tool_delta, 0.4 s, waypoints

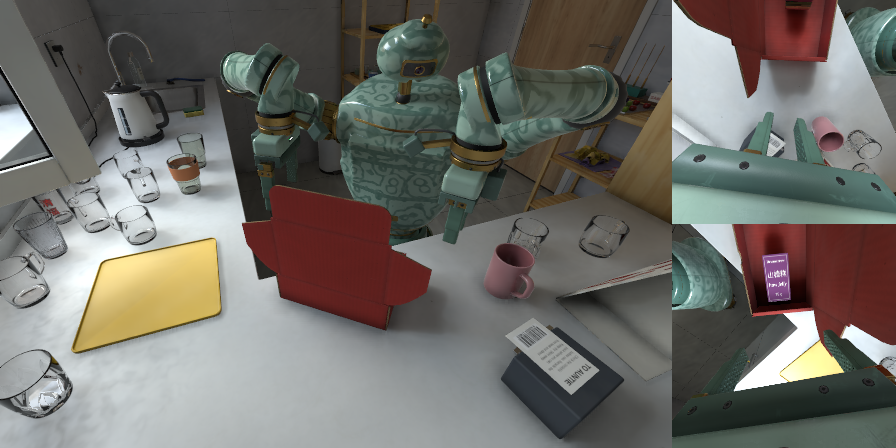R -109 332 544, -3 100 -3, -22 -3 -97, 106. L 189 322 402, 1 100 1, 53 -1 85, 30. Base. Camera 1369, 0 61 79, 100 1 0

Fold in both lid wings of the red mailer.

R470579493505502515500 L538433500500500478500 B500500500
